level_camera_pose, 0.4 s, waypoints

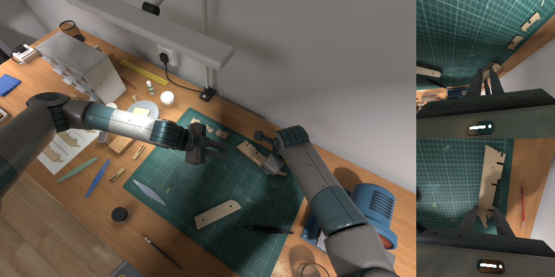R 227 725 254, 8 99 8, 67 -11 74, 47. L 46 682 294, 68 73 9, 3 -14 99, 20. Base. Camera 763, -2 89 46, 100 2 0
R557681314508599508567489574047 L511671323568573509503486599020 B500500500

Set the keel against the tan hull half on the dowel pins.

R557682314501600500567499574037
